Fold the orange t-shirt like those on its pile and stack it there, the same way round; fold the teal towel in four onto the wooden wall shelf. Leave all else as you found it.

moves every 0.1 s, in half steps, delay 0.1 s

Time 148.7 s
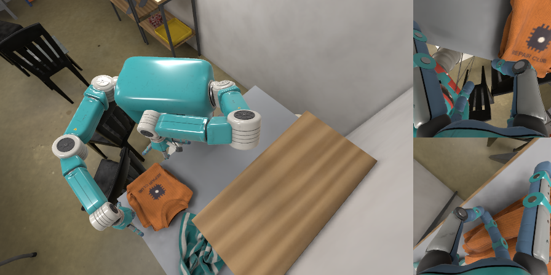C565 R402726260500600500571500570000t500495623i588500615m500505623r414500617e360665318 L446688326500600500523500403043t500528623i595500610m500472623r407500612e517626315

R506500502i502500498
R509502504
R508504506m500496498
R508502506
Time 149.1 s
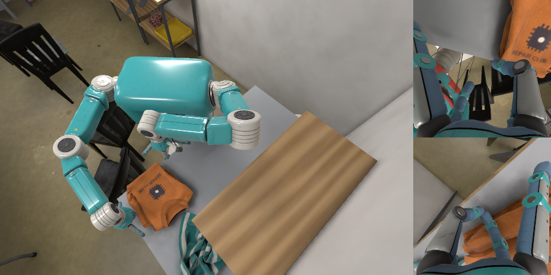C565 R403727260500600500571500570000t500495622i587500616m500505622r412500615e360666318 L446688326500600500523500403043t500528623i595500610m500472623r407500612e517626315

R510500507t500507497i504500497m500491495r497500498
R512500508t500517489m500475481r498500498
R509498508t500526479i502500498m500465465r500500499
R509498508t500527477i499500500m500464462r503500502
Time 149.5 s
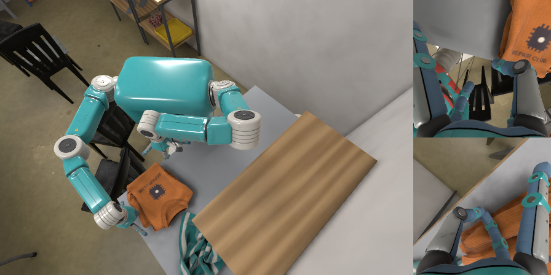C565 R405728261500600500571500570000t500496622i588500616m500504622r410500614e361666318 L446688326500600500523500403043t500528623i595500610m500472623r407500612e517626315

R509496508i498500501r506500504
R510496510t500526478m500464463
R508496510i501500499r506500503
R508496510t500526478m500463462r506500503e503490499
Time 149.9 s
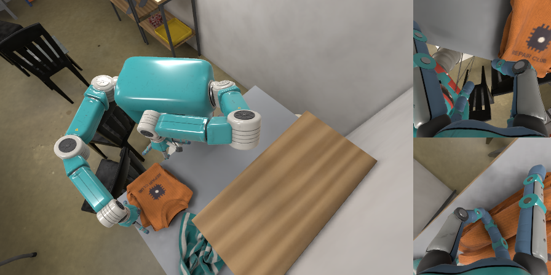C565 R407728262500600500571500570000t500497621i583500619m500504622r415500617e361666318 L446688326500600500523500403043t500528623i595500610m500472623r407500612e517626315

R508496510i503500498r506500503
R510496510r506500503 L501498503
R508500510
R508498510i503500498
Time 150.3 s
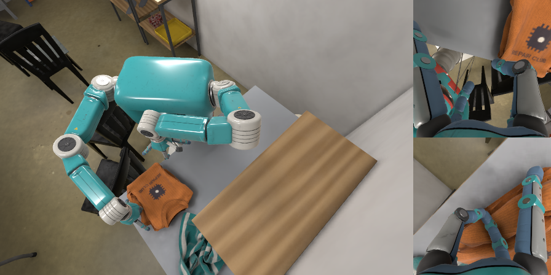C565 R409727264500600500571500570000t500498621i582500620m500504623r422500621e361664318 L446688326500600500523500403043t500528623i595500610m500472623r407500612e517626315

R508496510
R509494511
R509492508
R507490507
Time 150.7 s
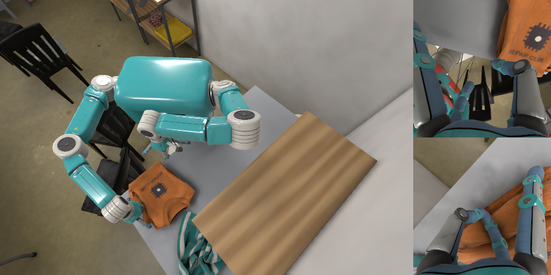C565 R411727266500600500571500570000t500498621i582500619m500504623r424500622e361664318 L446688326500600500523500403043t500528623i595500610m500472623r407500612e517626315

R507490507m500462461
R505490506
R504490505
R502492504
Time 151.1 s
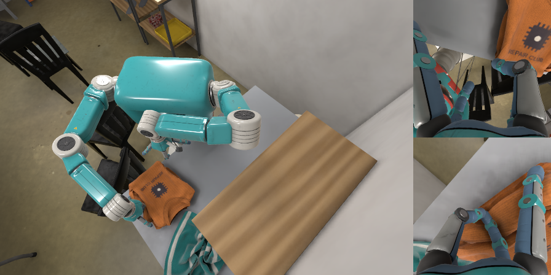C565 R412726267500600500571500570000t500498621i582500619m500504623r425500622e361663318 L446688326500600500523500403043t500528623i595500610m500472623r407500612e517626315

hold
hold
hold
hold
R495488497t500523481i504500498m500464464r499500500
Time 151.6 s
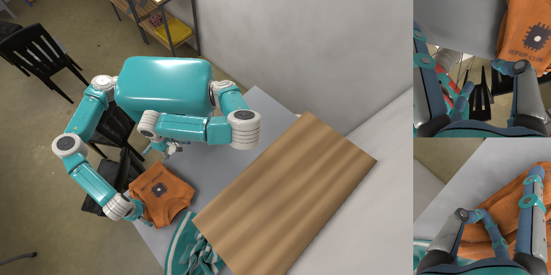C565 R412725267500600500571500570000t500499621i582500619m500505623r425500622e361663318 L446688326500600500523500403043t500528623i595500610m500472623r407500612e517626315

R491476492t500508492m500480482r492500496
R488462489t500484501i508500494m500508497r484500490
R487454491t500478502i511500491m500524501r485500490
R486446500500494500500t500481502i510500492m500525503r489500492
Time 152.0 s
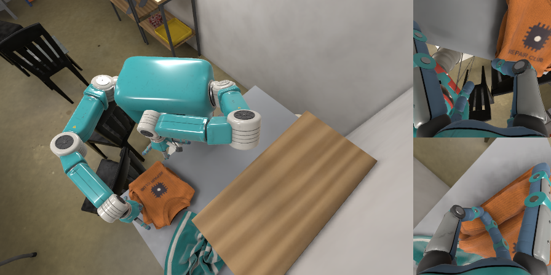C565 R410720265500600500571500570002t500490621i588500616m500506620r414500616e361661318 L446688326500600500523500403043t500528623i595500610m500472623r407500612e517626315

R485440512499486502500t500485502r493500495
R486438517499484502500t500492500
R490438522500484500500r497500498e479464513
R497440522500482500500e488464511
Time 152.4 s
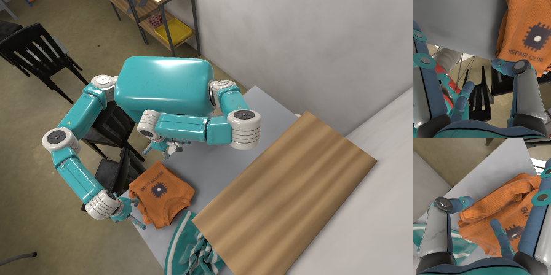C565 R407706268500600499563501578044t500471623i596500609m500528623r404500609e357653320 L446688326500600500523500403043t500528623i595500610m500472623r407500612e517626315

R504440519500480500500e499466509
R509440518500478500500
R512440518502476501500
R515444517502476501500
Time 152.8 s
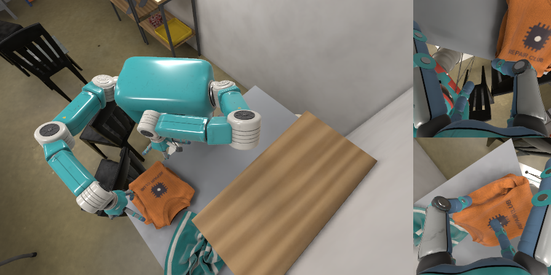C565 R408696271500600499552501586045t500471623i596500609m500529623r404500609e357648322 L446688326500600500523500403043t500528623i595500610m500472623r407500612e517626315

R518450517500480500500
R517458514500484500500
R514470512500488500500
R510482507
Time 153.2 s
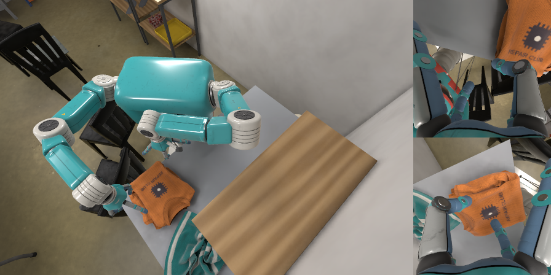C565 R412686274500600500538501592045t500471623i596500609m500529623r404500609e360643323 L446688326500600500523500403043t500528623i595500610m500472623r407500612e517626315

R503492502500498500500
hold
hold
B500500501
B500500508
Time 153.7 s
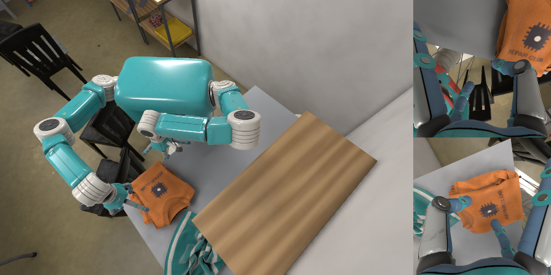C565 R412685274500600500537501593045t500471623i596500609m500529623r404500609e360643323 L446688326500600500523500403043t500528623i595500610m500472623r407500612e517626315

B500500522
R502498504 B500500539
B500501552
L502498501 B500503561
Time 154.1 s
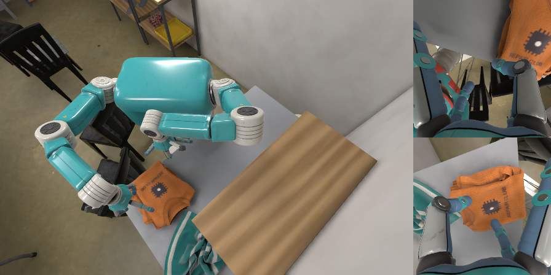C565 R421685273500600500530501595045t500471623i596500609m500529623r404500609e367643316 L450687327500600500530500405043t500528623i595500610m500472623r407500612e524626323

R501498498 B500505568
R503498499500498500500 L503498499500498500500 B500507570
B500510568
B500512561
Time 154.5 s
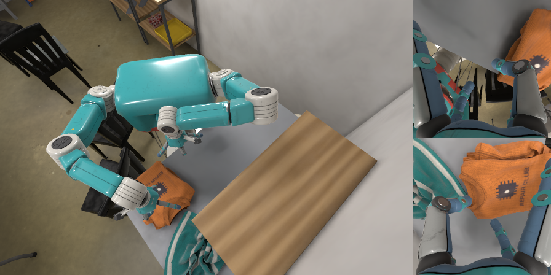C565 R446685271500600499510501600045t500471623i596500609m500529623r404500609e385643302 L463688330500600500549500413043t500528623i595500610m500472623r407500612e536626342

B500515551
R498498499 B499517539
B499519524
B498520512
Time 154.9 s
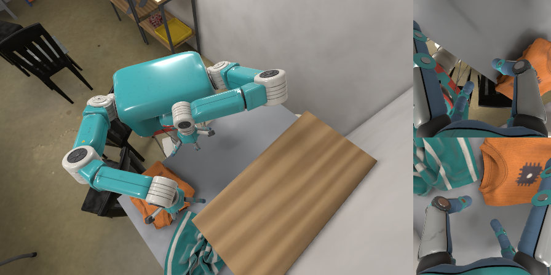C565 R462685272500600500496500600045t500471623i596500609m500529623r404500609e395643295 L472688332500600500561500421043t500528623i595500610m500472623r407500612e541626352

R498496503 L498496503
hold
R498496503500502500500
L500498500500502500500
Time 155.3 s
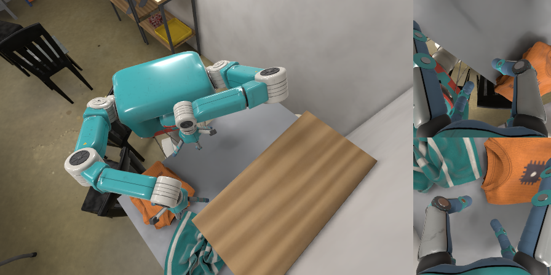C565 R464685272500600499494501600045t500471623i596500609m500529623r404500609e396643294 L472688333500600500562500422043t500528623i595500610m500472623r407500612e542626353

hold
hold
R488496499500504500500t500504501m500494500 L498498499500506500500t500494500m500506500 B500500500
R476498493500508500500 L498498496500512500500
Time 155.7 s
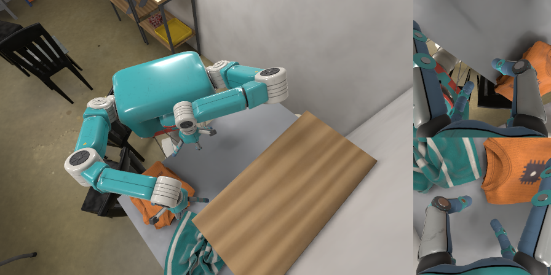C565 R464685272500600500495500600045t500471623i596500609m500529623r404500609e396643294 L472688333500600500562500421043t500528623i595500610m500472623r407500612e542626353

R461500486500512500500t500505500m500494500 L496500492500518500500t500494500m500506500
R453498490500514500500t500506500m500494500 L495500497498524499500t500494500m500506500
R448496491498516499500t500506500m500494500 L493502496498528499500t500494500m500506500
R445504485500518500500t500505500m500494500 L495506487500530500500t500494500m500506500
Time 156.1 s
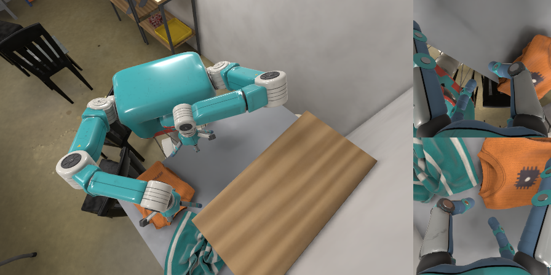C565 R456685269500600500503500600032t500477623i596500609m500522624r404500609e389643292 L472688331500600500551500414028t500521623i595500610m500479624r407500612e541628351

R445506482500520500500t500506500m500494500 L496508485500532500500t500494500m500506500
R446504487500520500500t500506500m500494500e451496498 L495508489500532500500t500494500m500506500
R445502492500518500500t500506500m500494500 L491510492500532500500t500494499m500507499
R445506489500520500500t500506500m500494500 L490512486500532500500t500494499m500507499
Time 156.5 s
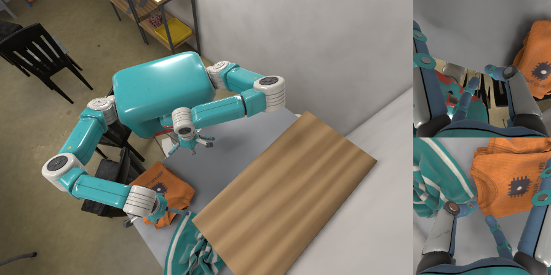C565 R445687266500600500517500599018t500484624i596500609m500516624r404500609e378643291 L471690328500600500530500405014t500513624i595500610m500485624r407500612e540631349

R446510487500520500500t500506499m500493499 L491514484500530500500t500495500m500506500
R449510490500520500500t500506499m500493499 L493516486498530499500t500496500m500505500
R451508493500518500500t500505500m500494500 L493516488498532499500t500496500m500506500
R453510495500518500500t500504500m500495500 L493518488500532500500t500497498i501500499m500506497
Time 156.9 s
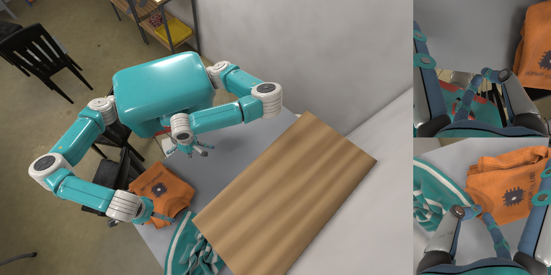C565 R432689263500600500533500594002t500492623i596500609m500507623r404500609e365644291 L469694325500600500504500400000t500506623i595500610m500493624r407500612e538636344

R456512494500520500500t500503500m500497499 L493520486500530500500t500487492i499500501m500519487r498500499
R457514495500520500500t500508495i499500501m500487492r501500501 L493520486500530500500t500484489i495500504m500524482r503500502
R456514497500518500500t500518488i496500503m500473480r503500503e463500509 L492520487500532500500t500491495i493500506m500513492r507500506
R457514500500518500500t500512492i495500504m500481487r507500505 L492520487497532501500t500498499m500504498r505500504
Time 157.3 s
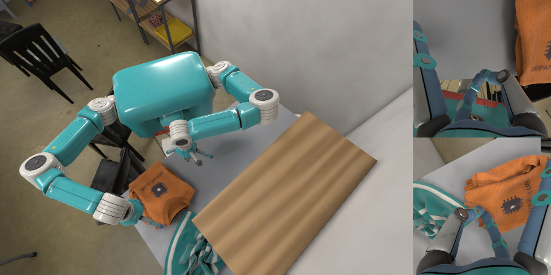C565 R424692262500600500545500590000t500495623i596500609m500505623r404500609e358646292 L468698322500600501484501401000t500504622i593500611m500496622r408500612e537640342

R458514501500520500500t500505497i495500504m500491495r506500505 L493522486497530501500t500499499i495500503m500503498r506500504
R460518502500520500500t500502499i495500504m500496498r505500504 L491522484500530500500i499500501r502500501
R462520503500518500500t500502498i495500504r506500504 L491524484500528500500r499500499
R462524503500516500500t500502498i495500503r502500501 L491524484500528500500i499500500r500500499
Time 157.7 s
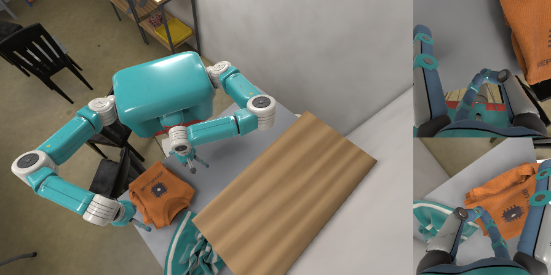C565 R414696262500600500558500581000t500495623i589500614m500504623r411500614e348647295 L466704318500600500459500409000t500505622i588500616m500495623r415500617e535646338

R461532505500516500500i498500501 L490528483500524500500i502500498
R459544506500514500500m500496497r501500500 L488534482498522499500i502500498
R461554507500514500500i500500499r501500501 L488538482498522499500i499500500r499500500
R467558506499514502500 L490540483500520500500
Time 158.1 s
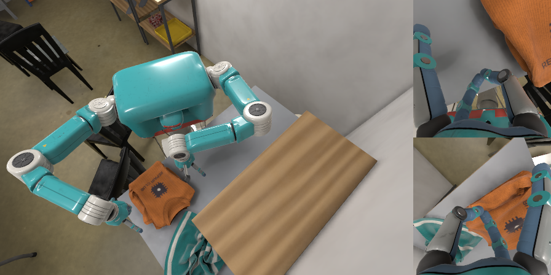C565 R406705263500600500567500574000t500494623i586500616m500504623r414500616e341651297 L463711314500600500443500418000t500505622i588500615m500495623r415500616e532652335

R477558506499514502500e483518503 L492540487500518500500i498500501
R488558504500510500500i501500500e490516500 L492540490500516500500
R494554501500506500500t500502499r499500499 L495538494
R499550502 L495534497
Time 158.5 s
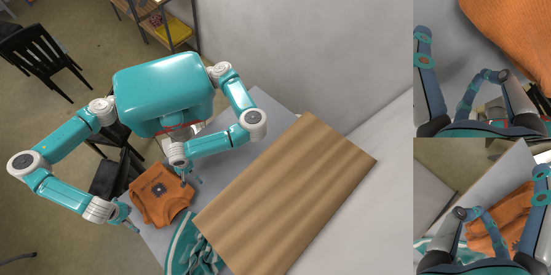C565 R402718264500600500573500568000t500494622i586500616m500504623r414500617e338655297 L462720311500600501433501426000t500505622i586500616m500495623r414500616e530657333

R501540503r499500499 L497528501
R501528503r501500500 L497520501
R501514503r501500500 L499510502
hold
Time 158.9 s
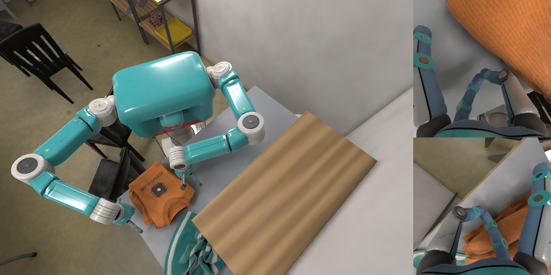C565 R402726264500600500574500568000t500494622i586500616m500504623r414500616e339658296 L461726311500600501433500426000t500505622i586500616m500495623r414500616e529660333

hold
Rr499500500
L499496502500502500500
R502496504 L496498499
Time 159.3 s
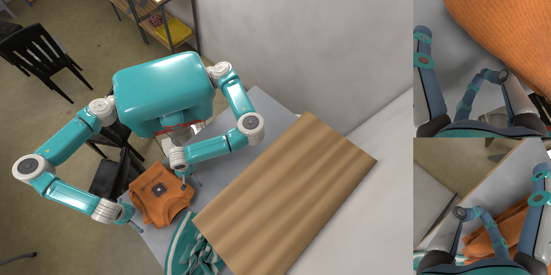C565 R402727264500600500574500568000t500494622i586500616m500504623r413500616e339658296 L461726311500600500433500426000t500505622i586500616m500495623r414500616e529660333

R504498505 L493498496m500503498
R504498505 L492498494498502499500t500498499
R504498505 L492498494
R505498506 L492498494499502502500
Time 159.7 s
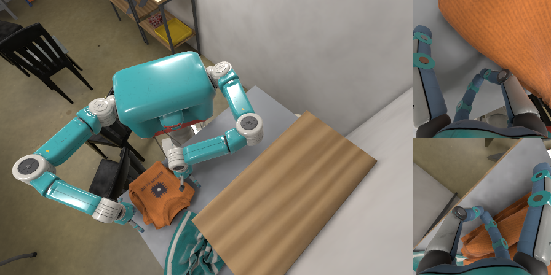C565 R402727265500600500574500568000t500494622i586500616m500504623r413500616e339658296 L460726310500600500432500427000t500505622i586500616m500495623r414500616e528660332

R507498507500498500500 L492498494t500493496i501500500m500511494r499500499
R505498506m500497498 L492498494500502500500t500482487i500500501m500525480r501500500
R505496506 L490498493t500474478i497500502m500535464r502500501
R505496506 L491498492500502500500t500474478i495500503m500535463r506500503
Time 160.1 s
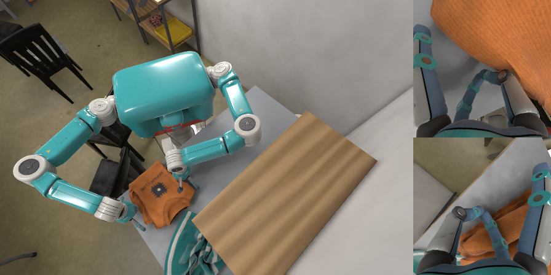C565 R404727266499600500573500568000t500494622i586500616m500505623r413500616e340658296 L458727308500600500431500428000t500504621i587500616m500496622r414500616e526661332

R505498506 L493498493500504500500m500535464r506500503
R505498506m500496498 L493496493i495500503r506500503
R505498506499498497500 L490496493t500475479i495500503m500536464r504500502
R505496506 L490496493500502500500i495500502r503500502
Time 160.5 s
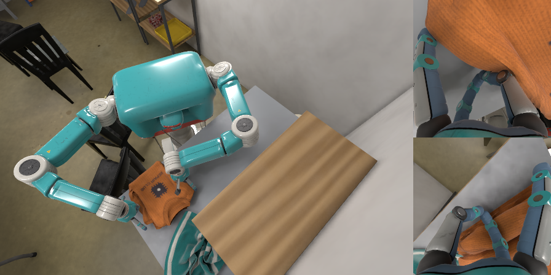C565 R405727267500600500573500568000t500494622i586500616m500505622r413500616e340658295 L456727306500600500430500429000t500503621i581500619m500496622r421500620e524661331

R505498506t500508495i501500500m500487492 L493498493m500536463r503500502
R508498506t500519486i499500500m500473478r501500500 L493498493497502501500t500475479i498500501
R508496506t500527477i497500502m500464462r503500502 L493498493i498500501r502500501
R505496506m500465463r505500503 L493496493500502500500
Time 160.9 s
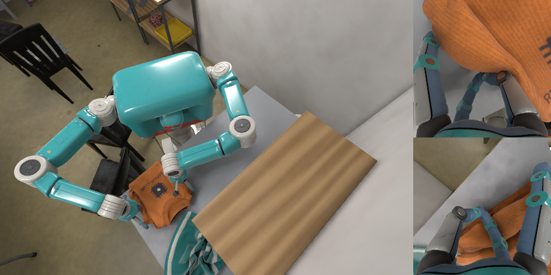C565 R407727267501600500572500569000t500496621i586500616m500503622r414500616e341658295 L455727304500600499429499430000t500502621i577500621m500496622r424500621e522662331

R505496506500498500500i494500503r506500503 L491496492
R507496504i495500503m500465463r506500503 L491496492500502500500
R507494504i495500503r505500503 L493496493
R507494504t500526478i495500502m500464463r504500502 L493496493500502500500
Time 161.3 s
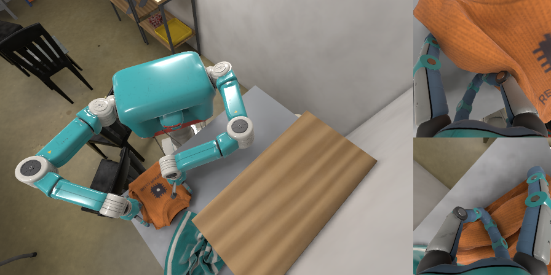C565 R408727268501600500572500570000t500496621i581500619m500503621r421500620e342658295 L453726302500600500428500431000t500502621i576500622m500496622r424500622e520662330

R505494506i497500501 L493496493500502500500
R505494506i498500501r502500501 L491494492m500537462
R507494504500498500500i498500501 L491494492
R508496506 L491494492500502500500
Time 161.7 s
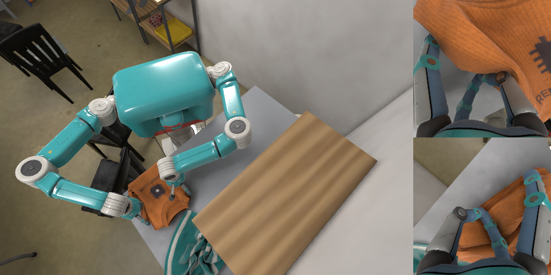C565 R409726269501600500572500570000t500496621i577500621m500502622r424500622e342658294 L452726300500600500427500432000t500501620i576500622m500495623r424500622e518662330

R508496506r501500500 L493496493m500538461
R499498502 L501500503500500500500
R496500499 L504500508500500500500
hold
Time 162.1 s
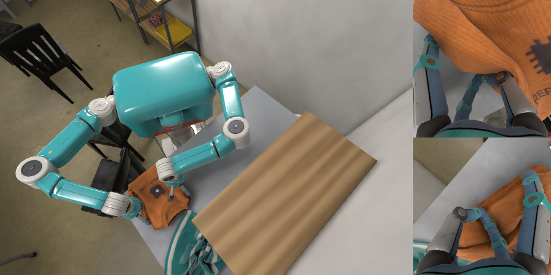C565 R410726269501600500571499570000t500496622i575500622m500502622r425500622e343658294 L451726300500600500427500432000t500501620i576500622m500495623r424500622e517662330

L499498502
hold
hold
R491498496t500525479i501500500m500466465r499500500 L508498510499502502500t500478481i501500500m500537463
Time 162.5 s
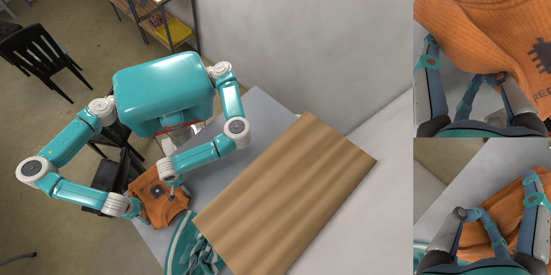C565 R410726269501600500571499570000t500496622i575500622m500502622r425500622e343658294 L451726300500600500427500432000t500501620i576500622m500495623r424500622e517662330

R483496489t500512490i507500496m500480482r493500497 L517496521t500492491i506500497m500523480r493500497
R478488483t500489499i516500490m500508498r485500492 L527492528t500515500i512500493m500495496r488500494
R477480480t500478501i514500491m500526501 L529488532500498500500t500522502i511500493m500477501r486500491
R481466485500498500500i511500492m500527503r489500492 L530476535501488498500t500520503i511500493m500474503r490500493
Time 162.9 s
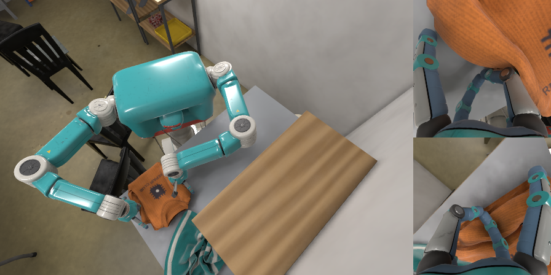C565 R405724266501600500571500570010t500486621i587500615m500509620r412500616e340658295 L456725305499600499427499432009t500513621i585500617m500491620r413500616e524661331

R488454489500494500500t500485502i507500495 L527462535501476498500t500516502i509500493m500480503
R491442492499494502500 L521450533500472500500i508500494r495500496
R495436494499494502500i503500498 L517444531500470500500r497500497
R497442498500492500500i502500498m500501500r496500497 L515446527500470500500r497500497
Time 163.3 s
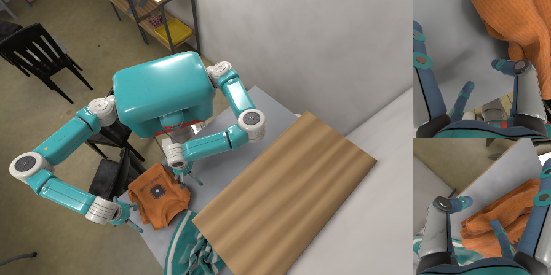C565 R404715263500600500569500573044t500472623i594500610m500529623r410500614e339655296 L461717311500600499439499421043t500529623i595500610m500472623r409500613e529656333

R499452502500490500500 L514454526500468500500r497500497
R502456501500490500500 L511458527500468500500
R505456503500490500500r497500497e508478503 L510460524500468500500
R505458506500488500500r497500497 L510462524502468501500
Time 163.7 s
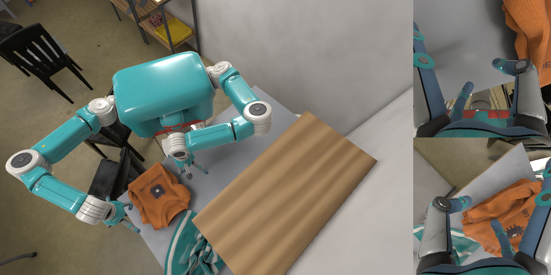C565 R404705263500600500564500577045t500471623i596500609m500529623r407500611e340651297 L464708316500600499459499409045t500529623i596500609m500471623r410500614e533649337

R505460506500488500500r497500497 L510462524502468501500
R508462506500488500500 L510462524500468500500
R510464507500488500500 L509464523501468498500
R510464510500488500500 L509466523501468498500
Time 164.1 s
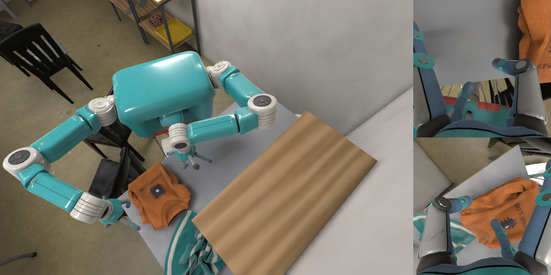C565 R405697264500600500556500583045t500471623i596500608m500529623r407500611e341648298 L466700321500600499482499402045t500529623i596500609m500471623r410500614e536643340

R512466511500488500500 L507468522500468500500
R514470512500488500500 L506468519500468500500
R517470514500488500500 L508470517500470500500
R519472515500488500500 L508472517500470500500
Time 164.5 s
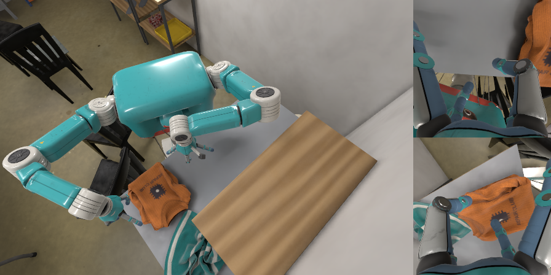C565 R409690266500600500548500588045t500471623i596500608m500529623r407500611e344645298 L468693325500600499509499400045t500529623i596500609m500471623r410500614e538637344

R520476516500490500500 L506474516500468500500
R519480518500490500500 L504478515500470500500
R519484518500490500500 L504482512500472500500
R517488514500492500500 L503486509500478500500
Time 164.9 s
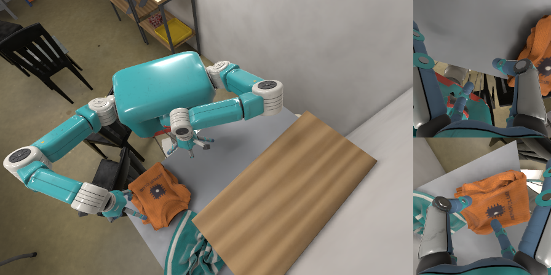C565 R412686269500600500542500591045t500471623i596500608m500529623r407500611e346644297 L470689328501600499528499404045t500529623i596500609m500471623r410500614e539633347

R514492512500494500500 L501490506502484501500
L501492503
L499494502500498500500
hold
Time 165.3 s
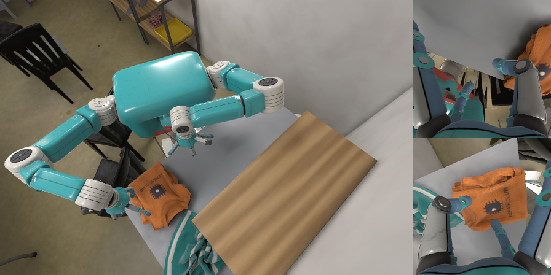C565 R415685271500600500538500592045t500471623i596500608m500529623r407500611e348643296 L470688329500600500538500407045t500529623i596500609m500471623r410500614e540632348

L499498502
B500500501
B500500509
B500500524
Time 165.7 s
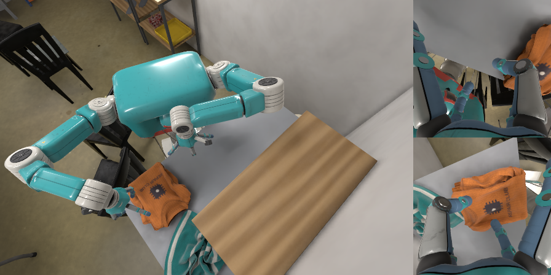C565 R415685271500600500538500592045t500471623i596500608m500529623r407500611e348643296 L470688329500600500538500407045t500529623i596500609m500471623r410500614e540631348

R501496503 L501498503 B500500542
R502496504 B500501556
R504498501 B500503564
L501498498500498500500 B500505569
